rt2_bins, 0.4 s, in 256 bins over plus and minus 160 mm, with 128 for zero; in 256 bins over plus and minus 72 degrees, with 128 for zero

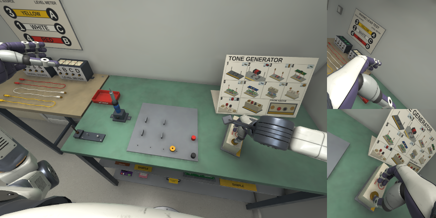R 446 -239 955, 0 0 -100, 97 -24 0, 36, tips 15 21 124, 24 72 125, 6 72 125, -10 41 64, -22 39 60. L 443 400 1247, 76 -56 -33, -61 -79 -6, 96, tips 15 12 123, 21 -106 124, 4 -106 125, -13 -107 122, -28 -104 102. Base. Camera 126 12 1446, 64 10 -76, 15 -99 0

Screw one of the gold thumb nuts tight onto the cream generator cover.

0 121 126 123 128 128 128 160 128 128 128 128 128 128 128 128 128 128 127 128 128 128 128 128 128 128 128 128 128 0 128 128 128 128 128 128 128 128 128 128 128 128 128 128 128 128 128 128
